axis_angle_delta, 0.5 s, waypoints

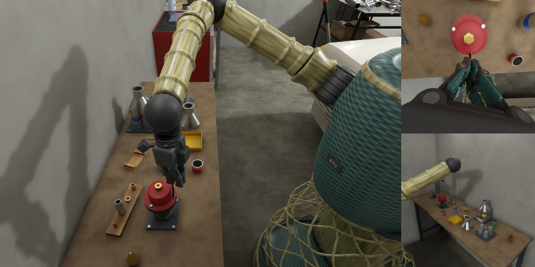R 666 -64 199, -5 3 -100, -58 -82 0, 4. Camera 688 374 735, -17 -75 -64, -98 22 0

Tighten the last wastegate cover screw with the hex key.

position: 0.7 0.5 -0.2; rotation: 0.00 0.01 -1.00 34.9; gripper: 0.0
